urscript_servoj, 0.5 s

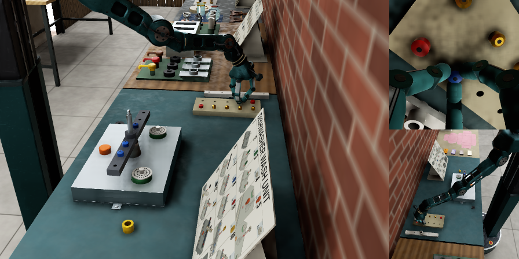R joints -17 47 34 -13 -43 -160, 657 157 835, 0 0 -100, -100 -5 0, 13, tips 0 -13 152, 13 8 152, -13 7 152. Torso joints 709. Base. Camera 335 -1260 1504, 9 87 -49, 99 -10 0
servoj([-0.2950, 0.8286, 0.5939, -0.2326, -0.7522, -2.7854])
rq_move(233)
set_thumb([0.000, -0.013, 0.152])
set_index([0.013, 0.008, 0.152])
set_middle([-0.013, 0.007, 0.152])
set_torso([0.709])
set_base([0.000, 0.000, 0.0000])

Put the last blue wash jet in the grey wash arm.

servoj([-0.2946, 0.8033, 0.6975, -0.2159, -0.8286, -2.8102])
rq_move(254)
set_thumb([0.000, -0.003, 0.147])
set_index([0.001, 0.000, 0.145])
set_middle([-0.001, 0.000, 0.145])
set_base([0.000, 0.000, 0.0002])
